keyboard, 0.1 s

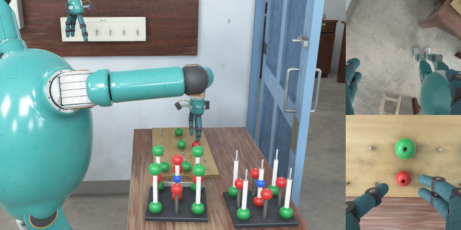R 92 599 1444, 0 100 0, -13 0 99, 45, tips 0 -32 145, 12 31 147, -12 31 147. L -397 268 1716, 0 100 0, 61 0 -79, 126, tips 0 75 145, 12 -74 147, -12 -74 147. Base. Camera 657, 0 34 94, 100 -1 0

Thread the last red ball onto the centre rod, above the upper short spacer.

R> f6 x2 thumb 0 4 0 index 0 -4 0 middle 0 -5 0
